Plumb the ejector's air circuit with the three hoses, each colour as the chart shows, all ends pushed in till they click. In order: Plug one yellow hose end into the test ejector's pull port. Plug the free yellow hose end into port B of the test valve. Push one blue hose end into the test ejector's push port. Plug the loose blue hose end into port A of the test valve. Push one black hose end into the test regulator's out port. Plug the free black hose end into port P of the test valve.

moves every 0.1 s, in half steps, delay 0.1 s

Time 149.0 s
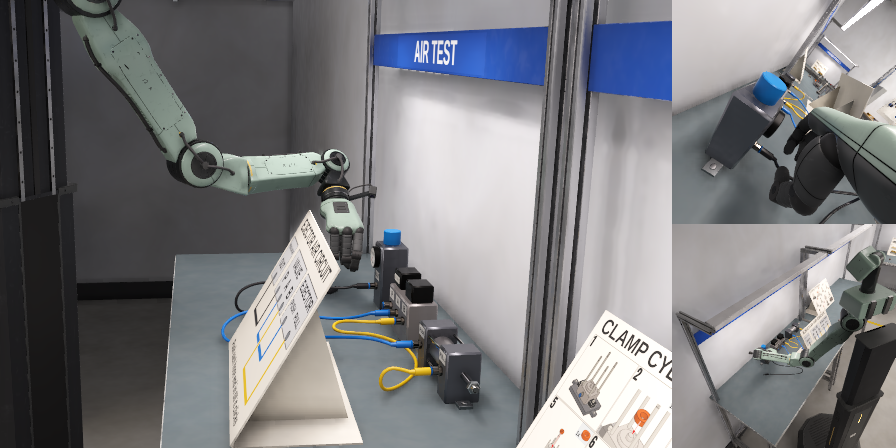C511 R509615696503599486521486403012t522534628i523578631m508553589r487548579e426555687

R471510544510466503500
R471514544510464505500
R473518542510464505500
R475522536510468505500
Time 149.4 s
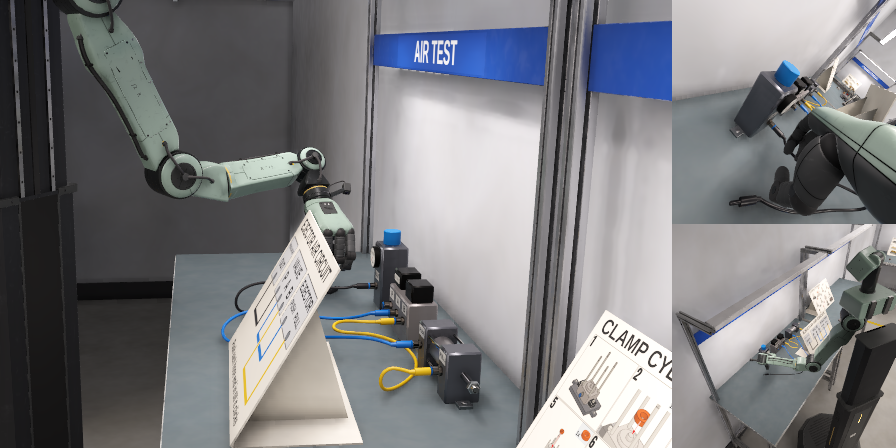C511 R503618707502600494547494412012t522534628i523578631m508553589r487548579e415561684

R478524530508470505500
R482524525506476502500
R489518515504484502500
R495510508
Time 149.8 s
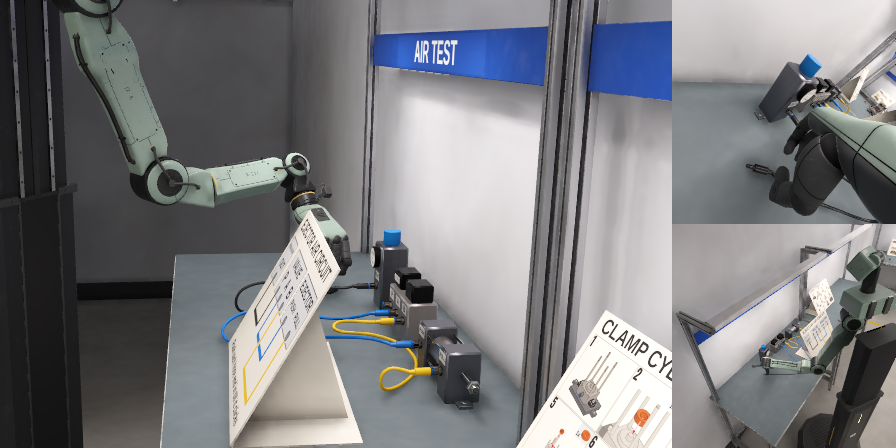C511 R498623713500600499564499423012t522534628i523578631m508553589r487548579e408564681

R498502502502498500500
R500500500
hold
hold
hold
